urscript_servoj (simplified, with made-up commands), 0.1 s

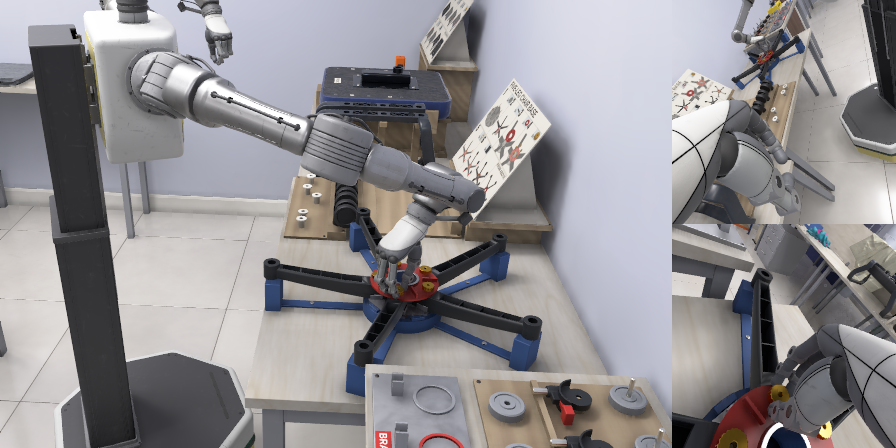R joints 56 72 -79 76 -88 101 0, 478 -496 872, 1 -1 -100, -97 -26 0, 15, tips 16 35 134, 27 67 135, 6 64 134, -11 47 60. L joints 80 119 -90 103 145 -77 -90, 366 579 1093, 0 0 -100, -17 99 0, 4, tips 17 -36 122, 19 -66 124, 7 -47 80, -11 -43 71. Torso joints 761. Base. Camera -117 -1516 1620, 36 81 -46, 92 -38 4
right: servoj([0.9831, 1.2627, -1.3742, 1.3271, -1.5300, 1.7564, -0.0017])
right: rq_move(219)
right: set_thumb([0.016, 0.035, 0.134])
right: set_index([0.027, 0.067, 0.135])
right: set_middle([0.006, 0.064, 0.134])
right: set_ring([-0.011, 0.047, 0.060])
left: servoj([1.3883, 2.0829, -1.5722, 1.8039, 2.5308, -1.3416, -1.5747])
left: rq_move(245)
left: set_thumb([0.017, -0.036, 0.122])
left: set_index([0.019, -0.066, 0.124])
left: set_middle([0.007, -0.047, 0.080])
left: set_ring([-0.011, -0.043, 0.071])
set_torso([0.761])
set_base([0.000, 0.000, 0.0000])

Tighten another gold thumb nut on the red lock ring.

right: servoj([0.9788, 1.2626, -1.3751, 1.3350, -1.5244, 1.7574, 0.0046])
right: rq_move(254)
right: set_thumb([0.016, 0.044, 0.132])
right: set_index([0.026, 0.062, 0.134])
right: set_middle([0.006, 0.061, 0.133])
left: servoj([1.3884, 2.0843, -1.5723, 1.8039, 2.5313, -1.3422, -1.5759])
left: rq_move(246)
left: set_index([0.018, -0.065, 0.124])
set_base([0.000, 0.000, 0.0001])
